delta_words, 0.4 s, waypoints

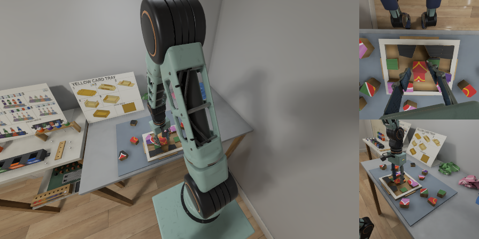R -103 646 398, 0 100 0, -80 0 -60, 55. Base. Camera 703, 0 75 66, 100 0 0

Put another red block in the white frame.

R right 28 up 12 away 21 cw 10 open 5
